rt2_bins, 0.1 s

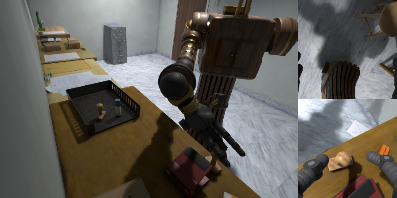R 736 -121 911, -2 68 -73, 92 30 25, 53, tips 0 -36 145, 23 103 129, 0 35 147, -23 102 129. L 449 365 1047, 28 -11 -95, 36 -91 21, 126, tips 0 76 145, 23 -74 147, 0 -74 147, -23 -74 147. Camera 1165 -260 1285, -84 -17 -51, -23 97 5

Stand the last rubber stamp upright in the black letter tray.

0 128 130 117 128 128 128 147 128 128 128 128 128 128 128 128 128 128 128 128 128 128 128 128 128 128 0 128 128 128 128 128 128 128 128 128 128 128 128
